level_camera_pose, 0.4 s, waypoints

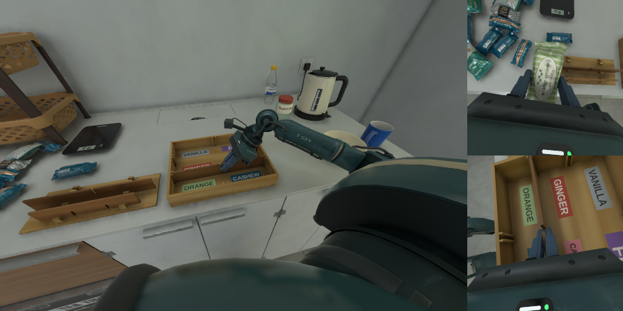R -31 385 371, -62 77 -16, -25 0 97, 5. L -594 224 149, -6 81 59, 100 0 9, 52. Base. Head -30 42. Camera 1346, 0 67 74, 100 0 0
R492596343438577484475500597005 L351556287494581559600500509052 B500500500 E500500

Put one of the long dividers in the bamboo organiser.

R493598342438577484475500597000 L351556287494581559600500509051
